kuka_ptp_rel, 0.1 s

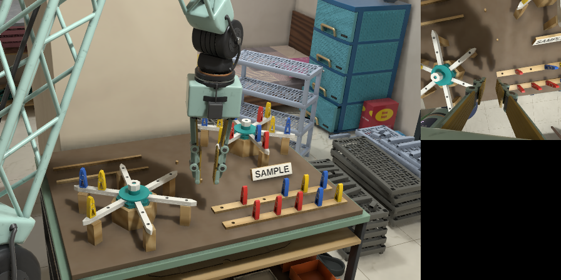R joints 54 27 118 2 36 -37, 413 -510 910, 0 3 -100, -30 -95 -2, 32. Torso joints 22. Base. Camera -568 -77 1538, 82 -36 -45, -39 -92 5

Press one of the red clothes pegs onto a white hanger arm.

PTP_REL {A1 0.91, A2 1.42, A3 -2.48, A4 -0.39, A5 0.88, A6 -4.57}
